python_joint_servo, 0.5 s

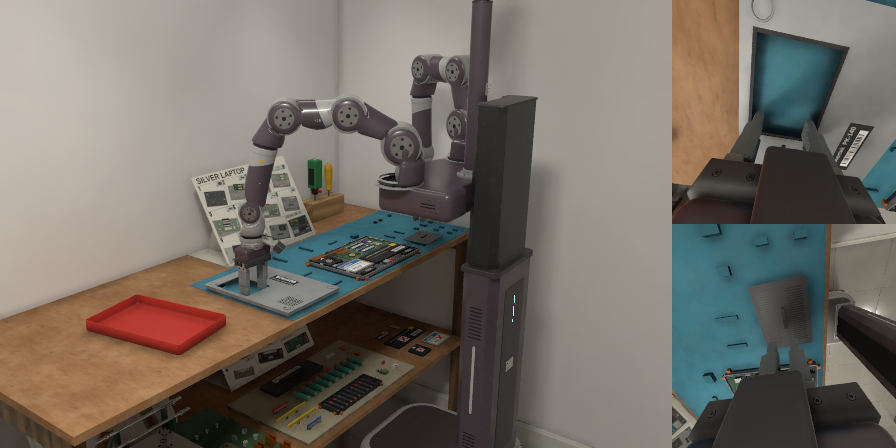R joints 19 9 71 104 -8 -3 78, 257 -254 85, 0 1 -100, -100 -4 0, 18. L joints 37 60 20 86 -1 13 -37, 383 428 23, 0 1 -100, -1 -100 -1, 56. Torso joints 808. Base. Camera -928 1764 785, 58 -76 -30, -80 -61 0
right.servo_j([0.328, 0.152, 1.233, 1.809, -0.148, -0.047, 1.355])
right.gripper.move(0.018)
left.servo_j([0.637, 1.044, 0.354, 1.502, -0.010, 0.232, -0.642])
left.gripper.move(0.056)
torso.move(0.808)
base.move(0.000, 0.000, 0.000)

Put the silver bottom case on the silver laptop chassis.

right.servo_j([0.437, 0.103, 1.288, 1.765, -0.203, -0.003, 1.295])
left.servo_j([0.637, 1.044, 0.354, 1.502, -0.014, 0.231, -0.638])
